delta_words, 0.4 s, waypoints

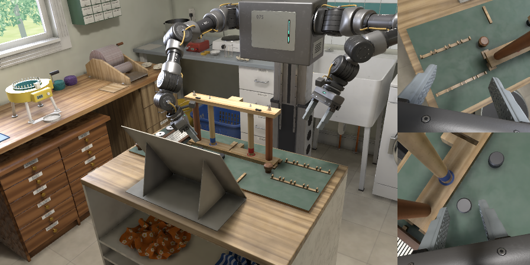R -74 733 1392, 51 85 7, 15 -1 -99, 44. L 365 603 1196, -50 85 -17, -33 0 95, 78. Base. Camera 826, -4 46 89, 100 8 0

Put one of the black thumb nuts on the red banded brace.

R right 1 down 5 away 1 ccw 1 L right 29 down 14 near 16 ccw 10 B500500500
